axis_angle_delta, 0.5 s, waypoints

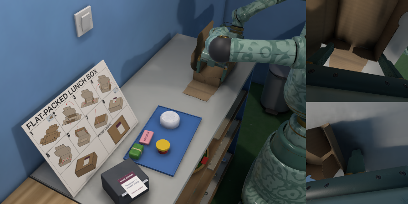R 474 -175 15, 1 37 -93, -3 -93 -37, 0. L 473 99 61, 10 -5 -99, -99 -8 -9, 109. Base. Camera 60 1347 971, 38 -66 -64, -87 -50 0

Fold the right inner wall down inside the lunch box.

right position: 0.2 3.0 3.1; rotation: 0.93 -0.27 -0.26 0.3
left position: -0.1 -0.1 -0.9; rotation: 0.84 0.54 -0.04 3.5; gripper: 10.8
base: 0.0 0.0 0.1
